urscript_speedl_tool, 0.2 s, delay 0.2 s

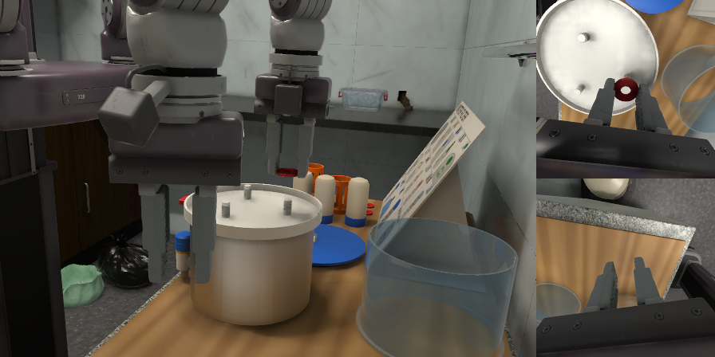R -64 172 350, 0 100 -1, -100 0 -4, 26. L 35 156 632, -1 100 2, 97 2 -23, 31. Base. Camera 375, 1 27 96, 100 -4 0

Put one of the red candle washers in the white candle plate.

speedl(in_tool([0.000, 0.000, 0.000, 0.00, 0.00, 0.00]), a=5) # right
rq_move(186) # right
speedl(in_tool([0.000, 0.000, 0.000, 0.00, 0.00, 0.00]), a=5) # left
rq_move(193) # left
set_base([0.000, 0.000, 0.00])
